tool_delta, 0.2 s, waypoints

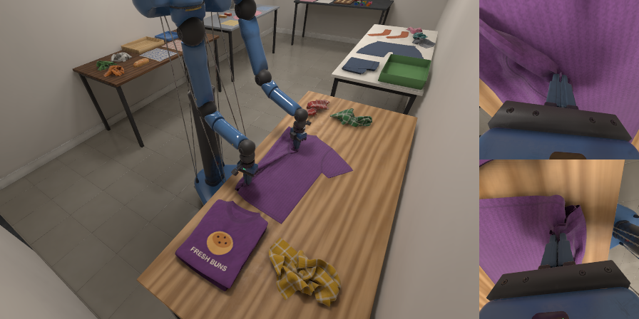R 8 941 841, 0 100 0, -84 0 54, 6. L 311 976 1141, 0 100 0, 49 0 -87, 3. Base. Camera 1798, -3 68 73, 100 4 0

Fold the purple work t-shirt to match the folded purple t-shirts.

R506500499500500500501 L499499506500500500497 B500500500
